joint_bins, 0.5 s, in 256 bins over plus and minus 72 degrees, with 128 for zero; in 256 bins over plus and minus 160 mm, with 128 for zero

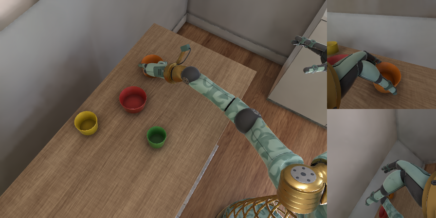R joints 141 17 70 141 19 74 48, 346 85 1183, 30 94 14, 95 -29 -11, 81, tips 13 -10 103, 18 89 104, 3 90 105. L joints 62 -5 -124 52 -54 37 -112, 611 384 892, 74 -7 -67, -9 -100 0, 54, tips 13 7 104, 13 -83 106, 5 -36 62. Torso joints 661. Camera 8 517 1682, 47 -14 -87, -23 -97 3

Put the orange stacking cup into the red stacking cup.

128 128 128 128 128 128 128 255 128 128 128 128 128 128 128 128 128 128 128 128 128 128 128 128 111 128 113 130 128 145 129 129 128 124 128
